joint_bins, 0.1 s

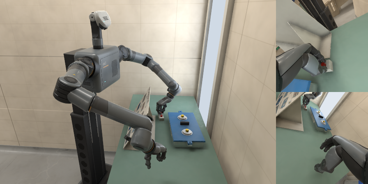R joints 60 82 -81 91 133 -45 -70, 546 -345 139, 0 1 -100, 39 92 1, 58, tips 16 9 123, 27 83 125, 6 84 124, -13 40 66. L joints 28 68 -53 99 110 -79 -109, 389 280 42, -4 -6 -100, 67 74 -8, 11, tips 17 -30 124, 24 -58 125, 6 -58 125, -13 -40 67. Torso joints 800. Base. Camera 759 -1022 810, -36 84 -40, 92 39 -1

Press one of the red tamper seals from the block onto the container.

128 128 128 128 128 128 128 153 128 128 128 128 128 128 128 128 128 128 128 128 128 130 129 130 129 127 129 0 130 115 123 127 134 125 128 134 125 128 128 127 128 128 128 128
